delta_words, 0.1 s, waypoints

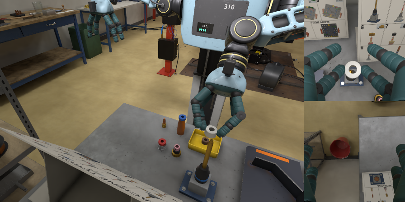R -184 207 724, 0 100 0, 88 0 -48, 112, tips 19 -66 131, 19 66 131, -19 66 131, -19 -66 131. L 130 280 285, -35 71 -62, -87 -1 49, 35, tips 18 26 131, 19 -26 131, -19 -21 133, -19 17 132. Base. Camera 554, 0 59 81, 100 0 0

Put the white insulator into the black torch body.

R left 1 down 1 away 1 tipaway 0t500500500i500500500m500500500r500500500 L right 7 down 11 near 4 tipaway 1 tipright 1 open 1t500500500i500500500m500507498r500492497 B500500500
